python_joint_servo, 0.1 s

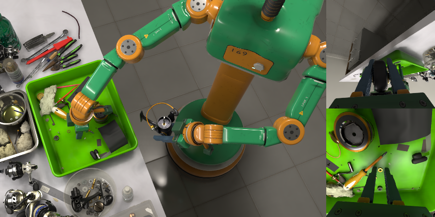R joints 68 42 -91 30 -93 60 -134, 435 -418 16, 10 -16 -98, 82 57 -1, 19. L joints 61 4 -84 75 -100 47 151, 346 -162 82, -2 -67 -74, 100 -3 0, 32. Torso joints 786. Camera 765 -56 1261, -39 -10 -92, -39 92 6
right.servo_j([1.178, 0.740, -1.586, 0.518, -1.624, 1.047, -2.346])
right.gripper.move(0.019)
left.servo_j([1.063, 0.065, -1.473, 1.303, -1.744, 0.824, 2.632])
left.gripper.move(0.032)
torso.move(0.786)

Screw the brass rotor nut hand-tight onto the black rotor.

right.servo_j([1.181, 0.744, -1.586, 0.524, -1.624, 1.050, -2.345])
right.gripper.move(0.000)
left.servo_j([1.063, 0.067, -1.472, 1.307, -1.744, 0.824, 2.633])
left.gripper.move(0.000)
